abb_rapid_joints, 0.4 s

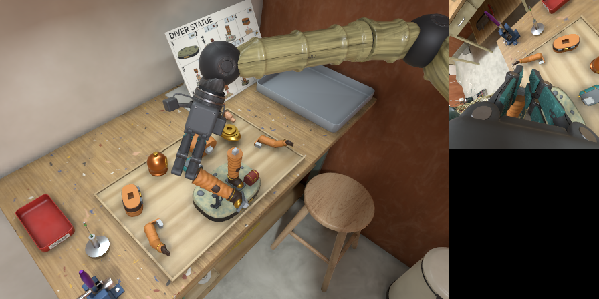R joints 101 35 84 99 123 63 17, 729 51 207, -12 56 -82, 62 -61 -50, 15. Torso joints 570. Base. Camera 373 309 725, 47 -50 -73, -71 -71 3
MoveAbsJ [101.2,35.0,84.0,98.9,122.7,62.8,16.9], vmax, fine, tool0;
g_MoveTo 15.3;
Set_torso [569.8];
Set_base [0.0,0.0,0.0];

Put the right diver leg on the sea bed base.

MoveAbsJ [90.6,46.4,94.9,106.2,127.6,54.6,-11.3], vmax, fine, tool0;
g_MoveTo 0.0;
